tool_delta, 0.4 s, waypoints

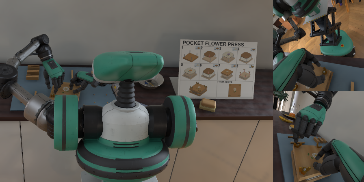R -160 1113 1453, -50 87 1, -71 -42 56, 0, tips 15 37 124, 16 58 125, 6 44 75, -10 40 66, -22 39 59. L -253 1088 1409, -1 100 -1, -75 0 66, 15, tips 15 -25 125, 15 -68 126, 7 -43 74, -10 -40 66, -22 -39 59. Base. Camera 1184, 7 60 80, 99 -12 0

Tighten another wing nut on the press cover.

R495496510501500500518t494481503i500500500m500500500r500500500l500500500 L497501520500500500485t501487497i502514496m500500498r500500498l501499499 B500500500
